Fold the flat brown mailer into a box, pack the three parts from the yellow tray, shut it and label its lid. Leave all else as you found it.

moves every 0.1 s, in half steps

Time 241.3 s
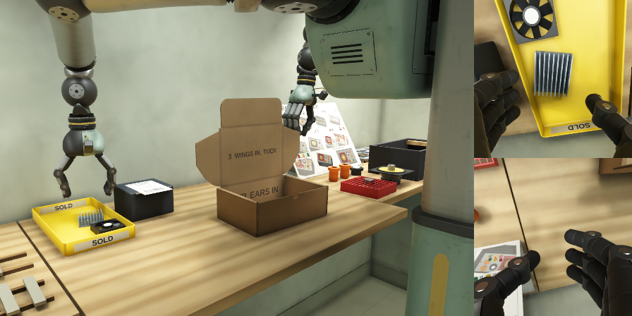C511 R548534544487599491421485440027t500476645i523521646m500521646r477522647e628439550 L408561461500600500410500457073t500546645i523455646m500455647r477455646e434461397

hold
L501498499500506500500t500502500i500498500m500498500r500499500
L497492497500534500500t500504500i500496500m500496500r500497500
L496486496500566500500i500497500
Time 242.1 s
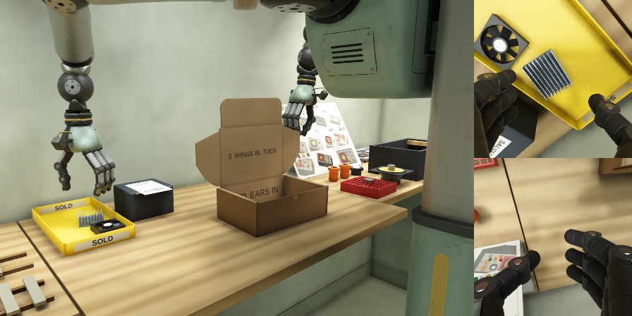C511 R548534544487599491421485440027t500476645i523521646m500521646r477522647e628439550 L406558460500600500404500527080t500550645i523452646m500452647r477452646e434457397

L493500495500584500500
L493504495500584500500
L492508494499584501500
L495512494501578501500
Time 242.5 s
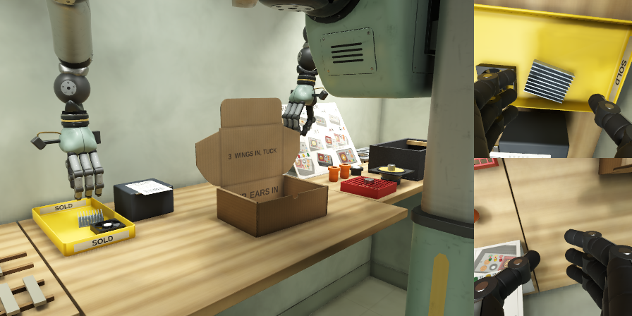C511 R548534544487599491421485440027t500476645i523521646m500521646r477522647e628439550 L405559459500600500433500574080t500550645i523452646m500452647r477452646e434455399

L497508494500548500500
L500502497500518500500
hold
hold
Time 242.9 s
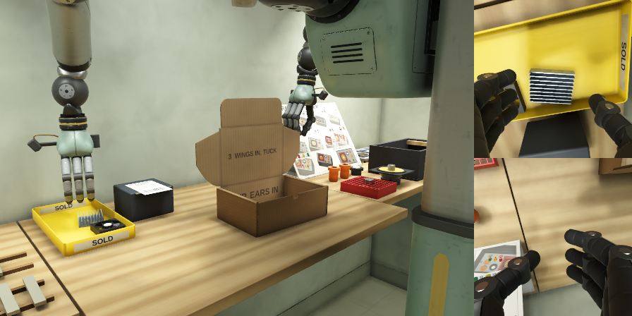C511 R548534544487599491421485440027t500476645i523521646m500521646r477522647e628439550 L404561459501600500457500590080t500550645i523452646m500452647r477452646e434455399

L504492499500464500500
L506488500500428500500
L508488500500416500500
L510488502500416500500e500504503
